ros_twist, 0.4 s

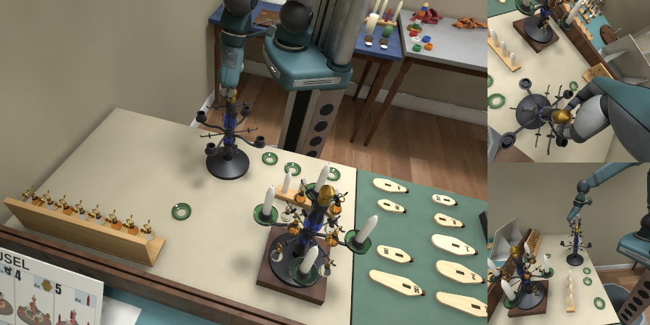R 368 348 295, -11 -37 -92, 44 82 -38, 12, tips 12 26 124, 15 63 125, 7 44 71. Base. Camera 539 1039 785, -21 -64 -73, -97 23 8

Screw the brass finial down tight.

twist: {linear: {x: 0.002, y: -0.001, z: -0.001}, angular: {x: 0.11, y: 0.10, z: -0.60}}
gripper: {position: 0.000}
thumb: {thumb_x: 0.000, thumb_y: 0.000, thumb_z: 0.000}
index: {index_x: 0.000, index_y: 0.000, index_z: 0.000}
middle: {middle_x: 0.000, middle_y: 0.000, middle_z: -0.008}
cmd_vel: {linear: {x: 0.000, y: 0.000}, angular: {z: 0.000}}
